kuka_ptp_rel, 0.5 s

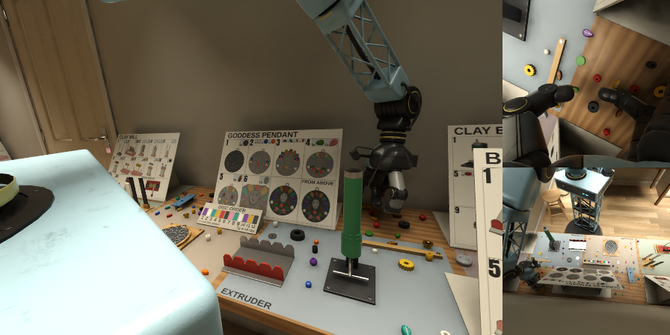R joints -22 62 -25 79 25 60 -53, 770 85 841, -26 -4 -96, 69 69 -22, 35, tips 0 -30 157, 30 125 156, 0 28 160, -30 125 157. Torso joints 565. Camera 153 -163 1141, 59 77 -26, 78 -62 -8

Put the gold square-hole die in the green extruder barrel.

PTP_REL {A1 -1.31, A2 0.30, A3 0.77, A4 0.65, A5 0.21, A6 -1.07, A7 1.41}
GRIP(35.2)
